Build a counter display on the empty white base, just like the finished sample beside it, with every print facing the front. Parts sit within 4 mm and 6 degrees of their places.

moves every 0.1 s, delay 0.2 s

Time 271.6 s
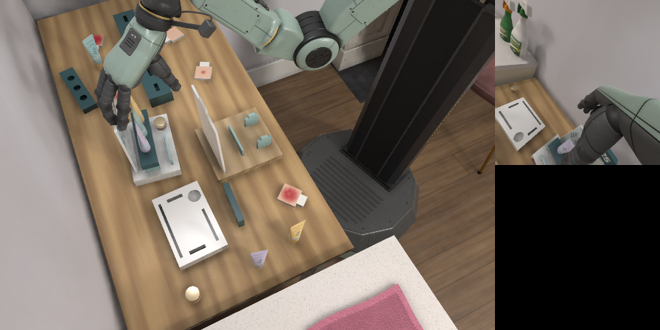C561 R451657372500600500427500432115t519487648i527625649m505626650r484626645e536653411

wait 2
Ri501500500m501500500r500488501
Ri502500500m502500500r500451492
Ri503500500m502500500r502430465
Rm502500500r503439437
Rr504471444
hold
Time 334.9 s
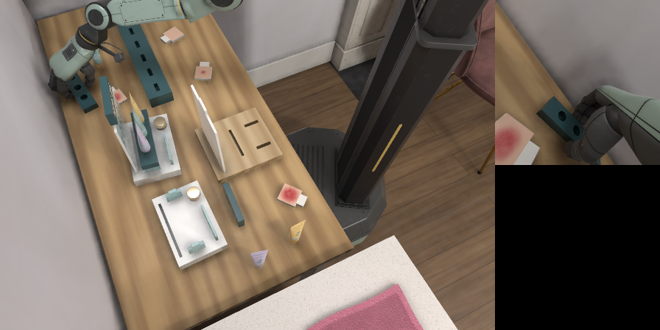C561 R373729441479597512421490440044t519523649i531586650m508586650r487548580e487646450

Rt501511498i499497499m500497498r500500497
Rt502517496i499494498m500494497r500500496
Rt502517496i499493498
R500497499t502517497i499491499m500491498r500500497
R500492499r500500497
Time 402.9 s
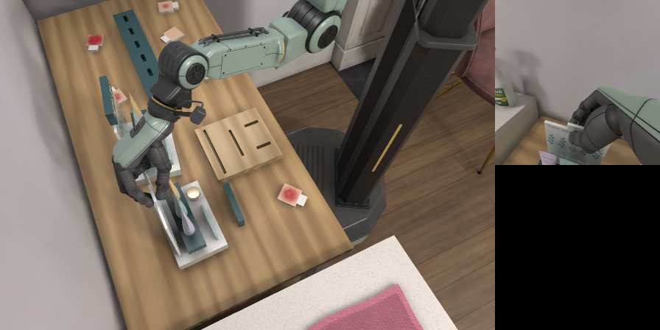C561 R455678330515587453408494461005t519542649i530566650m508567650r487552567e537653425

Rt500491500i500510500m500510500r500497508
Rt501496500r500499506
Rr500500504
Rr500500503
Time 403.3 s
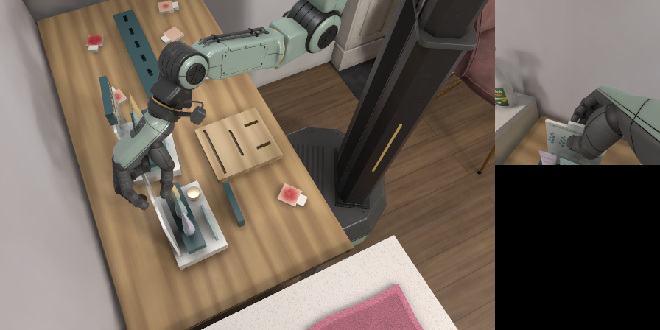C561 R455678330515587453408494461028t519532649i530579650m508579650r487549575e537653425

hold
hold
hold
R500495500
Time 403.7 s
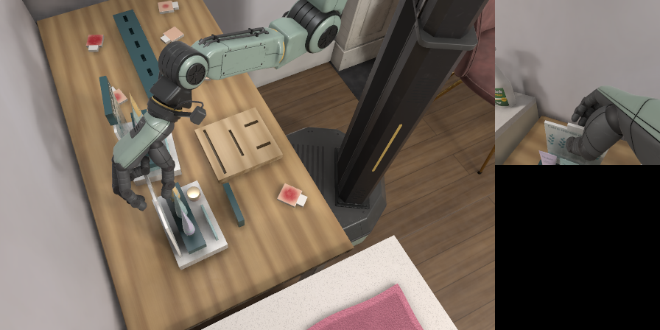C561 R455678330515587453408494461032t520531649i530581650m508582650r487548579e537653425

R500486500
R501479500
R502477501
R509478504501501500500
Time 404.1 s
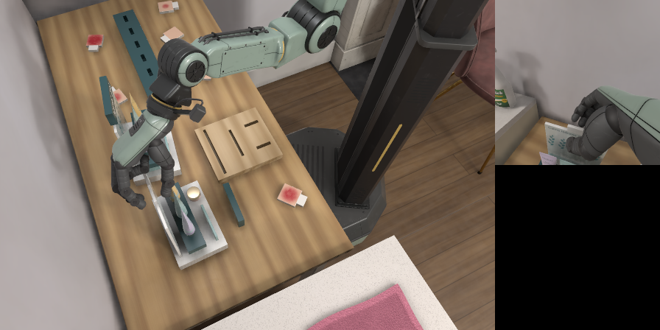C561 R455675330514587453408494461032t520531649i530581650m508582650r487548579e537653424

R520479509502501499500
R530490515502501499500
R538506521502501499500
R540522524
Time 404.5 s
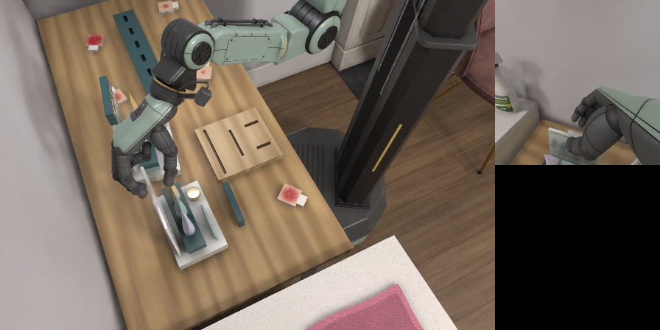C561 R459665332514588454408495462032t520531649i530581650m508582650r487548579e538654424

R538537523501500499500i501500500
R534547520501500499500
R531552516501500499500
R528554512
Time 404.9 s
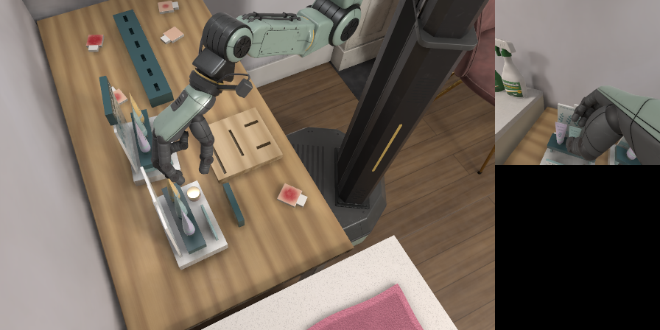C561 R476674342514589456407496463032t520531649i530581650m508582650r487548579e553658436

R525556509501500500500
R521554506
R515548502
R508538501
